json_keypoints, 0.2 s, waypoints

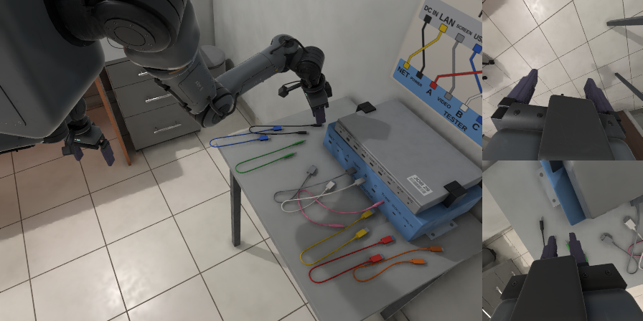R 467 -540 892, 11 -29 -95, -94 -35 0, 27. L 221 120 820, 0 0 -100, 0 -100 0, 94. Base. Camera -342 -443 1604, 63 12 -77, 19 -98 1
{"right": {"points": [454.7, -504.9, 1006.6, 489.5, -531.6, 892.4, 445.4, -547.8, 892.5]}, "left": {"points": [220.4, 119.6, 940.4, 220.5, 62.7, 820.4, 220.5, 176.7, 820.4]}, "base": [0.0, 0.0, 0.000]}

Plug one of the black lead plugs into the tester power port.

{"right": {"points": [493.8, -484.6, 1008.9, 527.0, -513.1, 894.8, 482.0, -526.5, 894.7]}, "left": {"points": [220.2, 119.6, 940.4, 220.2, 62.6, 820.4, 220.3, 176.6, 820.3]}, "base": [-0.1, 0.1, 0.000]}
